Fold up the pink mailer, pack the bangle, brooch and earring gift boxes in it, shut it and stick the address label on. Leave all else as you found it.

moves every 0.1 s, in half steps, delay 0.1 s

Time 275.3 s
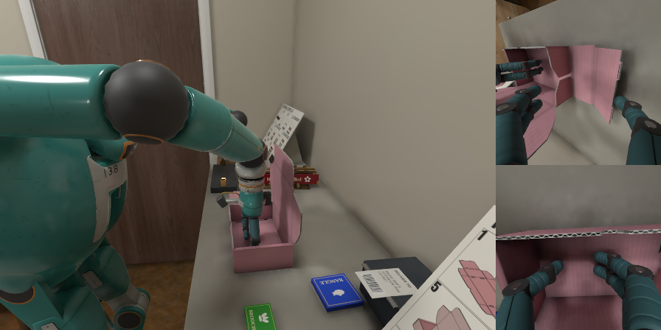C519 R502599384500600501488499599044t500469646i512530647m488530647e472506324 L502584439517581444498557582107t500563646i512438647m488438647e433529518

R500522498 L501536488t500507500i500506500m500506500
R498526496 L503522476t500495502i500505501m500506501
R498532496 L508512466t500496500i500503500m500504500
R498534494 L508512460t500487500i500504500
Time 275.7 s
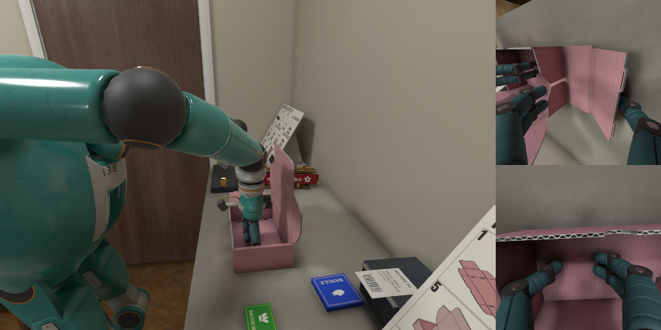C519 R502600385500600501488499599044t500468645i512529646m488529646e472508325 L502590435518582445498556583101t500564646i512446647m488447647e434533515

L508510460t500492500i500504500m500504500
Rt500504500i500498500m500498500 L508508466t500480501i500515500m500515500
Rt500508499i500495500m500495500 L507504476t500470498i500525498m500525498
Rt500511498i500493499m500493499 L507498484t500470497i500524497m500524497e506496496
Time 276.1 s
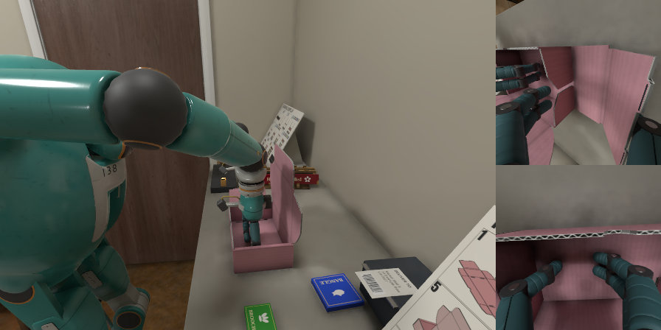C519 R502601385500600501488499599044t500467645i512529645m488529645e472508325 L502592429517582446498556583078t500551646i512455647m488456647e438535510

Rt500513498i500492499m500492499 L506484490t500506499i500490500m500489500
Ri500491499m500491499 L506478496494500498500t500519500i500479501m500479501
Ri500493500m500493500 L506472496488502497500t500525499i500479501m500477501
R498530496t500508499i500496500m500497500 L504470498482502497500t500515498i500491500m500491500
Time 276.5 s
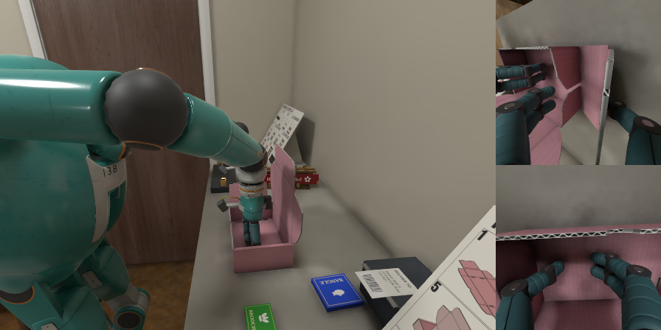C519 R502601384500600500488500599036t500471644i512525644m488524644e472508325 L503590427518580442498559581078t500549646i512454647m488454647e438535510

Rt500505500i500500501m500500501 L504470494478502497500i500499500
Rt500502501i500502502m500503502 L504470490474504497500m500501500
Rt500500502i500504502m500504502 L505472486474504497500t500498500i500501500
Rt500499502i500505502m500505502 L505476484472504497500t500495501m500501500
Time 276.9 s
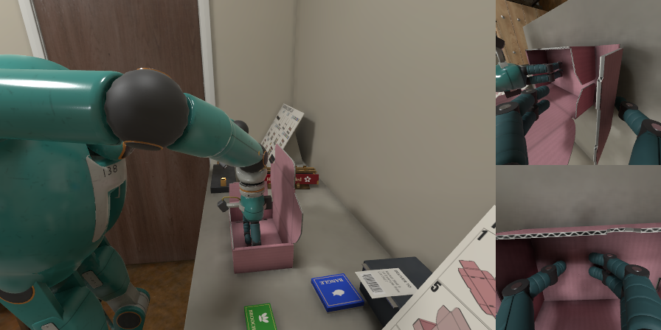C519 R502601384500600500488500599032t500474643i512523644m488522644e472508325 L503583425518568429502572570095t500562644i512449647m488449647e435537513

Rt500498502 L505480484472504497500t500492501
Ri500505502m500506502 L505486484472504499500t500491502
Rt500497502i500506502 L505490482472504497500t500491502
L505494486474504497500t500492501
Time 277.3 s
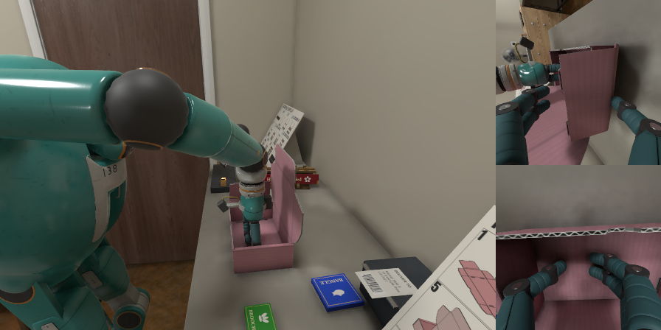C519 R502601384501600500488500599032t500474643i512523644m488523644e472508325 L503578422517552417505584554089t500556645i512450647m488450647e432544512

Rt500496502 L502496490478504497500t500493501
Rm500506502 L502498492486502499500
L504500496494500500500t500495500
hold
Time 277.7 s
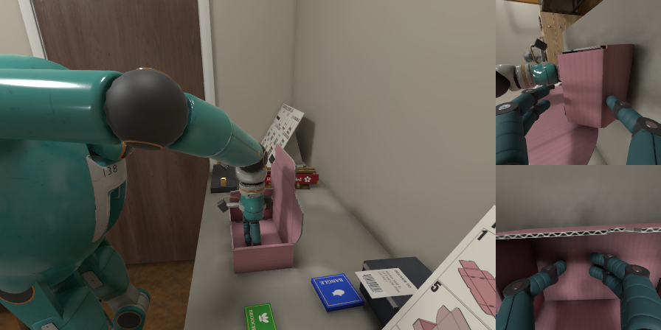C519 R502601384500600500488500599032t500474643i512523644m488523644e472508325 L503577420516541410508590542084t500551646i512450647m488450647e429551509

hold
hold
L504508498t500499500i500504500m500504500
L504514496t500501500i500511500m500512500
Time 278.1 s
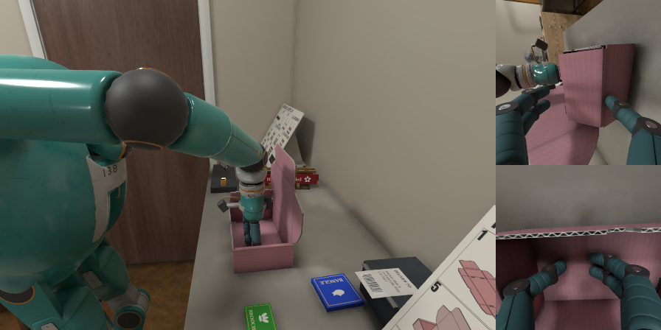C519 R502601384501600500488500599032t500474643i512523644m488523644e472508325 L503577420516540410508590542083t500549645i512450647m488450647e429551509

L504518498t500502500i500511500
L504518500i500512500m500512500
L504514502i500512500m500512500
L504510502t500501500i500512500m500512500
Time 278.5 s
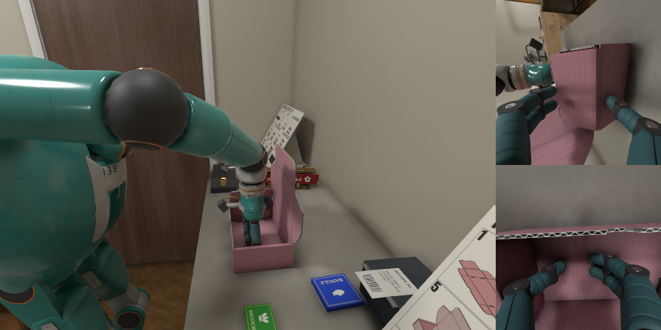C519 R502601384501600500488500599032t500474643i512523644m488523644e472508325 L504580420516541410508590542072t500551645i512462647m488462647e429552508

L504510502i500512500m500512500
L504510502t500491500i500504499m500502499
L504510500m500498499
L504510500
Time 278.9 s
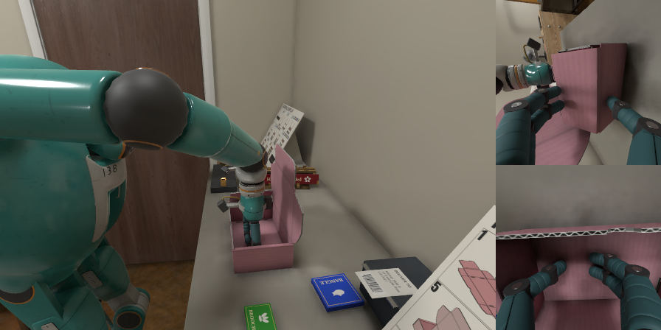C519 R502601384501600500488500599032t500474643i512523644m488523644e472508325 L504581421517541410508590542064t500550645i512466648m488471647e428553508

L504508498500502502500t500495500i500506498m500499500
L504508498502500502500
L504508498504500500500e506490502
L504508498504500500500t500497501i500510499m500503500
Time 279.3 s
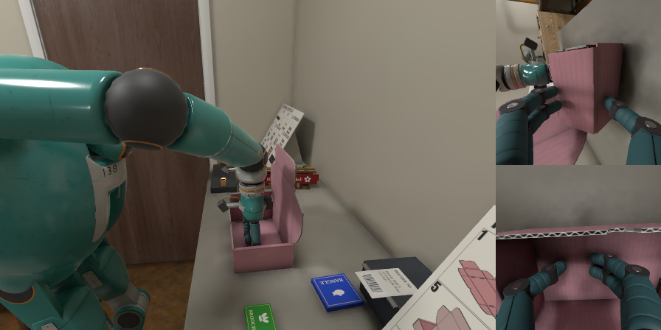C519 R502601384501600500488500599032t500474643i512523644m488523644e472508325 L504582421516542411507590544063t500546645i512463647m488468646e429553508

L504508498506500500500t500496500i500510498m500504499
L506510498508500502500t500495501i500511498
L506508496512498503500t500495500i500512497m500505499
L506506494514498503500t500491500i500515497m500507499
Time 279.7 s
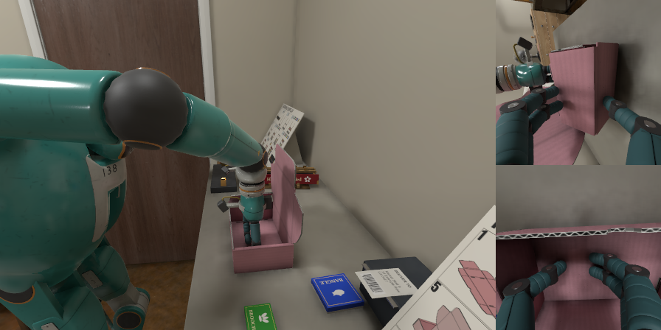C519 R502601384501600500488500599032t500474643i512523644m488523644e472508325 L504583421516548414506587549060t500544645i512464647m488470646e430550509

L506504494510498500500t500490499i500516497m500508499
hold
L504502498t500492499i500506500m500505500
Lt500496500m500502501
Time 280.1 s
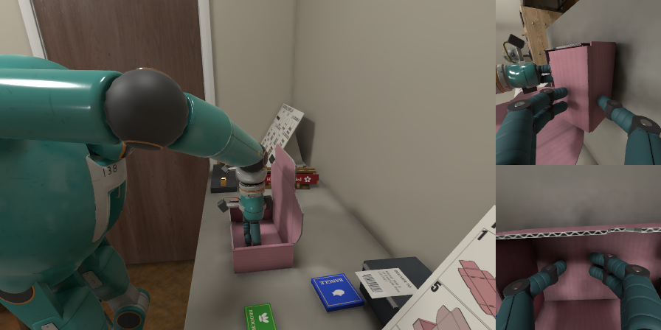C519 R502601384500600500488500599032t500474643i512523644m488523644e472508325 L504584421517553417505584554042t500537645i512477644m488477645e432547509

L502502500t500496500i500501501m500502501
Li500503500m500502500
L504504500t500496500i500504500m500503500
hold
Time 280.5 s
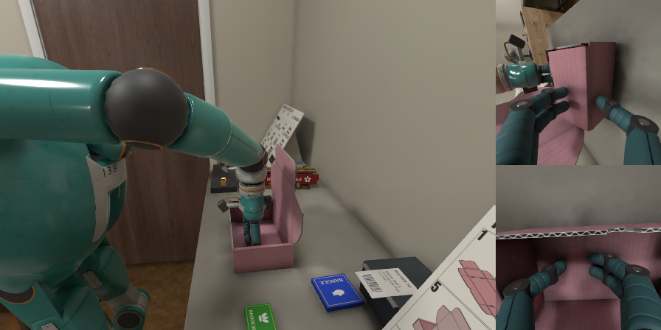C519 R502601384501600500488500599032t500474643i512523644m488523644e472508325 L504584421518553417506584554039t500534645i512478646m488480645e432547509

Lt500496500i500504500m500502500
Lt500496500i500504500m500502500
Li500504500m500502500
Lt500496499i500504499m500502500
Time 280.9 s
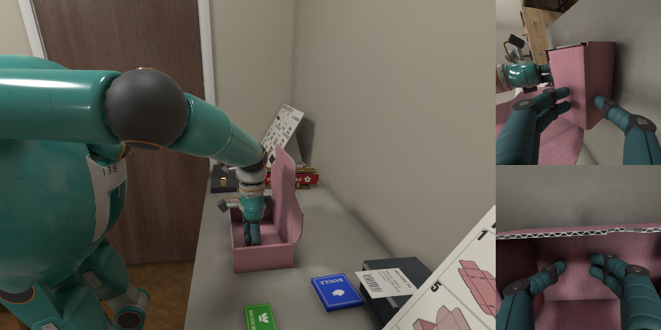C519 R502601384501600500488500599032t500474643i512523644m488523644e472508325 L504584421517553417506584554034t500532645i512480646m488482645e432547509

Lt500496499i500505499m500502500
Lm500502500
L504502496506500502500t500498500i500502500m500501500
L504496490522498505500t500501500i500499500m500499500
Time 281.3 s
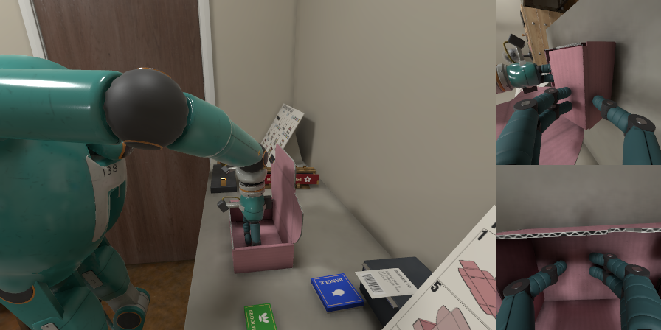C519 R502601384501600500488500599032t500474643i512523644m488523644e472508325 L504584421517553417505584555030t500530644i512482646m488484645e432547509

L505492486532496504500i500498500
L505494488536496504500
L504500490536496506500
L504502490536494506500t500499500
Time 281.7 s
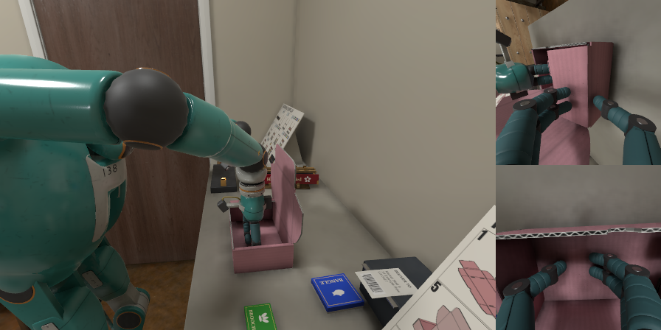C519 R502601384501600500488500599032t500474643i512523644m488523644e472508325 L505583419517571432502569572032t500531645i512480646m488483645e438538508

L504504490538494504500t500497500e543450472
L506506492538496504500t500495500e542454464
L506506492536496506500i500500501e540462456
L506506492536494504500
